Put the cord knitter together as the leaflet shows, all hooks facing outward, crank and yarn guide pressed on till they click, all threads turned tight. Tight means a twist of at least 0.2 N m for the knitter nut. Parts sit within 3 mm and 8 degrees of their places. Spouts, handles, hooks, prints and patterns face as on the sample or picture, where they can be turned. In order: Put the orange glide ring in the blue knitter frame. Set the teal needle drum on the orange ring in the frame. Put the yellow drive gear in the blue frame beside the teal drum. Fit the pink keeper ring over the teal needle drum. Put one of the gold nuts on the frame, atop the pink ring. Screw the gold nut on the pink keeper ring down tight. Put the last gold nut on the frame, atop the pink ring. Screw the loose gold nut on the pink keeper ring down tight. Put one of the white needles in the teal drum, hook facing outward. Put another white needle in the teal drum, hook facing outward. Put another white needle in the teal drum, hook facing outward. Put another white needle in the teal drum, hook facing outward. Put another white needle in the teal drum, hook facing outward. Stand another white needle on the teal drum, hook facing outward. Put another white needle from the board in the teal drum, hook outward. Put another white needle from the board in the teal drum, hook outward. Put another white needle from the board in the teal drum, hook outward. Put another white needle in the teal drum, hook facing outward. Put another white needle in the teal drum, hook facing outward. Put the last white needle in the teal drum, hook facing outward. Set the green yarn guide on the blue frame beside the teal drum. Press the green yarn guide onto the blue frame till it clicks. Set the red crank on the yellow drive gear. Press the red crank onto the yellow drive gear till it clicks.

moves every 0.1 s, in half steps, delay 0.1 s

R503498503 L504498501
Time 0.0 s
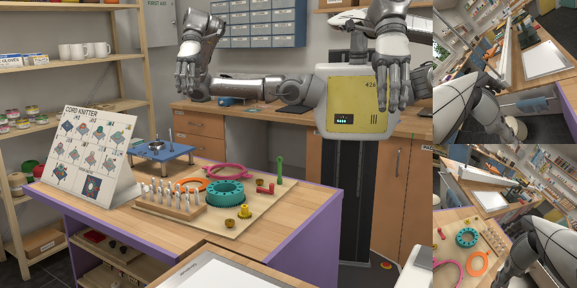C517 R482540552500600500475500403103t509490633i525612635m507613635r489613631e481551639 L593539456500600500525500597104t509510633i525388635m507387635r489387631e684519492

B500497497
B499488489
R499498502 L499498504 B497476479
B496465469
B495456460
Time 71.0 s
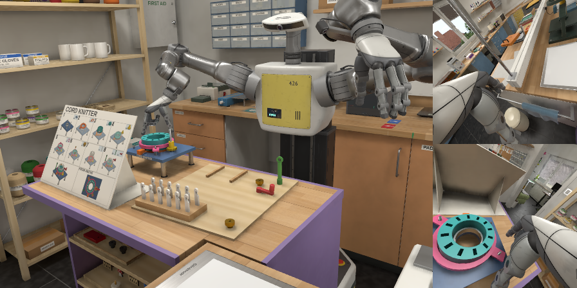C517 R435595624500599486401499486070t509490633i516607636m507546583r489543571e453525719 L582538442500600500485500599104t509510633i525388635m507387635r489387631e650525508

R510482493500502500500t501506501i500498500
R522466482501506499500t502509501i500494500
R544452464501512499500t502510500i500491500
R564446445503516497500t502509499i500491499
R583460425506522497500t502508499i500491499
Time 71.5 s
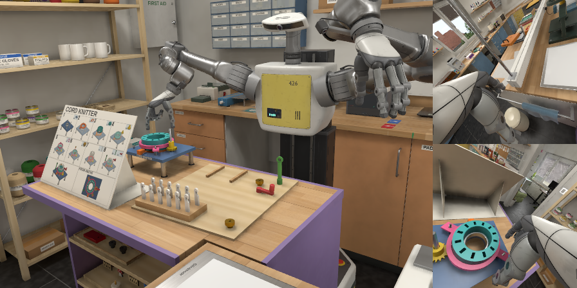C517 R441587618501599487400500493055t511502634i516599636m506547580r489543571e449522713 L582538442501600500485500599104t509510633i525388635m507387635r489387631e650525508

R597480413506526497500t502509500i500490500e457422299
R604494408506526497500t502509500i500490500e480430277
R605496407504528498500t502510500i500489500e504444278
R607498408504528498500t502511500i500489500e524462285
R605498409506526497500t502509500i500495500e545476304
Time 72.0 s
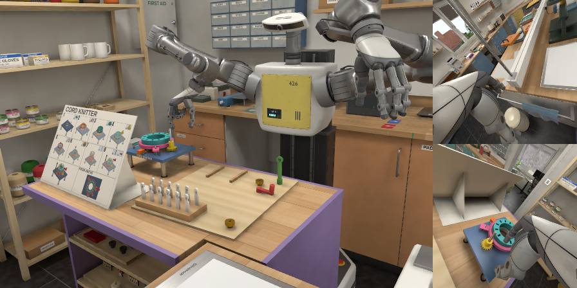C517 R467583594500600491401501517032t513516634i516583635m506547580r489543571e442504663 L582539442501600500485500599104t509510633i525388635m506387635r489387631e650525508

R605500409504526496500t501507500i500495500e558488322
R604500408503528497500t499500500i500495499e573492339
R604504408503528497500t501512498i502481496m500500498r500500498e592484356
R603510410503528497500t500499500i500499500m500500501r500500501e598496370
R603526410501526499500t500499500i499503501m500500501r500500501e593524376
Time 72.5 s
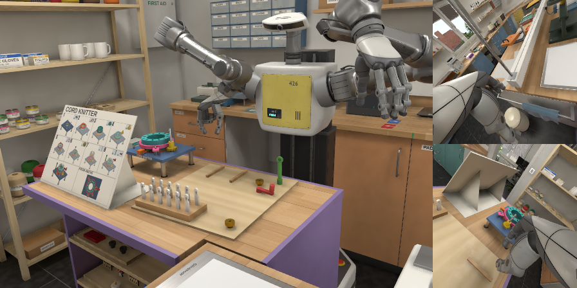C517 R495584570499600496409501542012t515528633i518567633m506547579r489543570e460499616 L582539442500600500485500599104t509510633i525388635m507387635r489387631e650525508

R600548410503526497500t499497501i498508502e590552379
R600572410503528497500e593572384
R598586411500526497500
R588586423499522499500i500501500
R570576439499518499500
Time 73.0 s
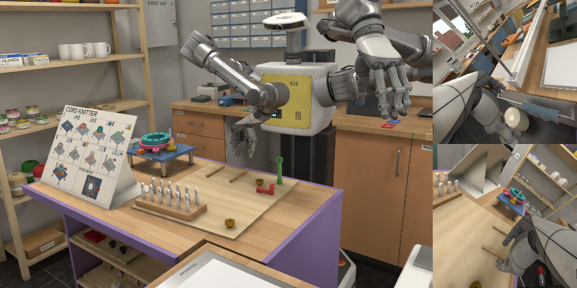C517 R523600545499600500422499563019t514525634i516575635m507547580r489543572e486512584 L582539442500600500485500599104t509510633i525388635m507387635r489387631e650525508

R545554460499514499500
R525530476499508499500
R511516491
R504506496
hold
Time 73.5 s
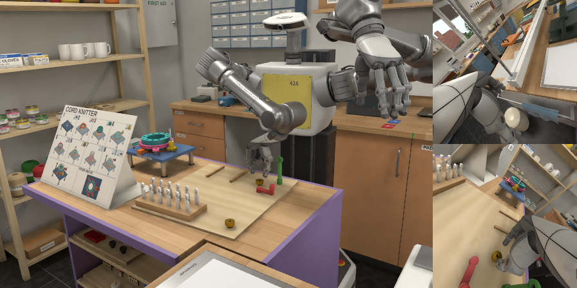C517 R532611537499600501428499570019t514526634i516576635m507547580r489543572e499526574 L582539442500600500485500599104t509510633i525388635m507387635r489387631e650524508

R500500503499500499500
hold
hold
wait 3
R497498503
hold
